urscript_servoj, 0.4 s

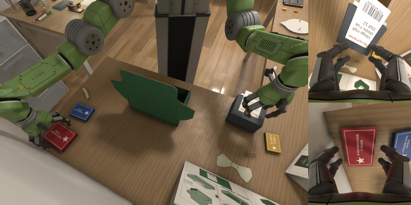R joints 37 32 26 33 144 112 -46, 523 -533 849, 0 1 -100, -88 47 1, 101, tips 19 -58 147, 18 59 147, -18 58 147, -18 -55 147. L joints 11 -24 65 75 114 155 12, 435 265 924, 0 0 -100, 1 100 0, 50, tips 18 33 147, 18 -33 147, -18 -33 147, -18 32 146. Torso joints 745. Base. Camera 736 -66 1463, -52 -8 -85, -6 100 -6
servoj([0.6493, 0.5553, 0.4605, 0.5767, 2.5076, 1.9505, -0.7969]) # right
rq_move(52) # right
set_thumb([0.019, -0.058, 0.147]) # right
set_index([0.018, 0.059, 0.147]) # right
set_middle([-0.018, 0.058, 0.147]) # right
set_ring([-0.018, -0.055, 0.147]) # right
servoj([0.1905, -0.4209, 1.1395, 1.3022, 1.9864, 2.7080, 0.2175]) # left
rq_move(154) # left
set_thumb([0.018, 0.033, 0.147]) # left
set_index([0.018, -0.033, 0.147]) # left
set_middle([-0.018, -0.033, 0.147]) # left
set_ring([-0.018, 0.032, 0.146]) # left
set_torso([0.745])
set_base([0.000, 0.000, 0.0000])

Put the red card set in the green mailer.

servoj([0.6497, 0.6066, 0.3419, 0.5484, 2.5763, 1.8095, -0.7287]) # right
rq_move(84) # right
set_thumb([0.019, -0.049, 0.147]) # right
set_index([0.018, 0.055, 0.147]) # right
set_middle([-0.018, 0.054, 0.147]) # right
set_ring([-0.018, -0.053, 0.147]) # right
servoj([0.1901, -0.4237, 1.1415, 1.3036, 1.9850, 2.7091, 0.2168]) # left
set_thumb([0.018, 0.032, 0.147]) # left
set_index([0.018, -0.033, 0.146]) # left
set_ring([-0.018, 0.032, 0.147]) # left
set_base([0.000, 0.000, 0.0002])
